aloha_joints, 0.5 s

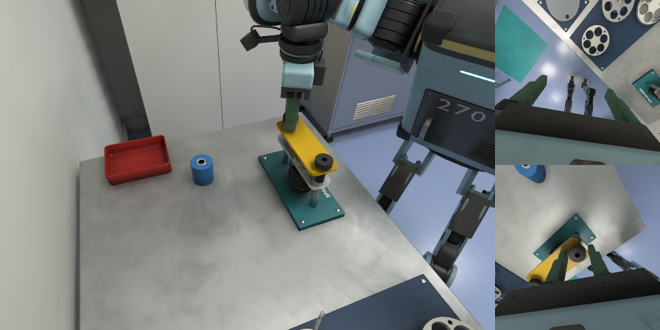R joints 151 64 -101 123 -70 97 116, 406 -296 133, 0 0 -100, -85 -53 0, 39. L joints 151 30 -95 95 -63 98 -114, 483 130 216, 0 0 -100, 0 -100 0, 110. Torso joints 363. Base. Camera 837 -53 491, -55 -44 -71, -63 77 1
[2.636, 0.528, -1.659, 1.657, -1.092, 1.714, -1.998, 1.00, 2.632, 1.125, -1.768, 2.145, -1.227, 1.687, 2.032, 0.35, 0.363, 0.000, 0.000, 0.000]

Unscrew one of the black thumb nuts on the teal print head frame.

[2.637, 0.528, -1.659, 1.657, -1.091, 1.715, -1.998, 1.00, 2.652, 1.122, -1.789, 2.145, -1.223, 1.681, 2.578, 0.00, 0.363, 0.000, 0.000, 0.000]
